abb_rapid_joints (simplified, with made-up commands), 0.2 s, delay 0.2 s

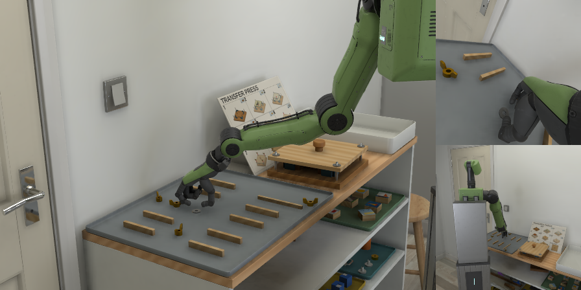R joints 13 13 67 -45 21, 548 -304 16, -1 -1 -100, 94 -35 0, 18, tips 17 24 106, 17 69 107, 6 44 74, -10 40 66. Torso joints 910. Base. Camera 631 1408 766, -8 -95 -31, -100 9 -2
MoveAbsJ [13.2,13.4,66.6,-45.5,21.1], v10, fine, tool0;
g_MoveTo 17.5;
Set_thumb [17.3,23.9,106.3];
Set_index [17.0,69.1,107.4];
Set_middle [6.4,43.8,74.1];
Set_ring [-9.8,40.4,66.0];
Set_torso [909.6];
Set_base [0.0,0.0,0.0];

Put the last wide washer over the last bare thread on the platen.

MoveAbsJ [13.9,13.0,63.2,-42.7,20.9], v80, fine, tool0;
Set_thumb [17.2,23.8,106.3];
Set_index [17.4,69.2,107.4];
Set_middle [6.4,43.8,73.3];
Set_ring [-9.8,40.4,65.8];
